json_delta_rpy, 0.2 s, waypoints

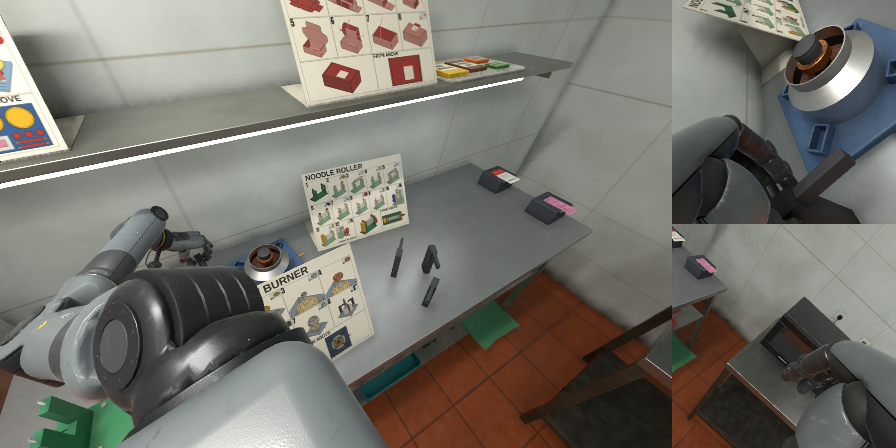R 511 -329 586, 0 0 -100, 100 0 0, 96, tips 17 -13 122, 29 106 123, 6 107 125, -18 107 121. L 49 762 114, -3 16 -99, -99 -12 1, 21, tips 16 -26 123, 25 -64 125, 6 -64 125, -13 -42 56. Base. Head 54 43. Camera 98 68 768, 43 60 -68, 81 -58 0

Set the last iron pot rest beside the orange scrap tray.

{"right": {"position": {"x": 0.2, "y": -0.9, "z": -0.2}, "thumb": {"thumb_x": 0.0, "thumb_y": 0.1, "thumb_z": 0.0}}, "left": {"position": {"x": 0.8, "y": -0.5, "z": 28.9}, "grip": 0.48, "thumb": {"thumb_x": 1.0, "thumb_y": 14.0, "thumb_z": 0.0}, "index": {"index_x": 2.0, "index_y": -16.0, "index_z": 0.0}, "middle": {"middle_x": 0.0, "middle_y": -16.0, "middle_z": 0.0}, "ring": {"ring_x": 0.0, "ring_y": 0.0, "ring_z": 6.0}}, "base": {"forward": 0.0, "left": 0.1, "turn_left": 0.0}}
